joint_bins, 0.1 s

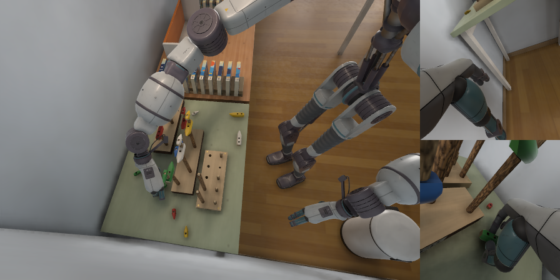R joints 85 6 -103 40 132 -43 -85, 828 119 770, 13 6 -99, -4 100 6, 7, tips 25 37 133, 28 74 135, 9 54 80. L joints -32 13 18 121 30 -41 -13, 249 382 652, 0 0 -100, -100 0 0, 119, tips 21 14 152, 30 -130 154, 6 -130 154. Torso joints 531. Base. Camera 618 406 1627, -6 -46 -89, -96 27 -8

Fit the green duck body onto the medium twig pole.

135 133 123 139 130 129 133 0 128 128 128 128 128 128 128 128 128 128 128 128 128 128 128 128 255 128 128 128 128 128 128 128 128 128 128 128 128 128
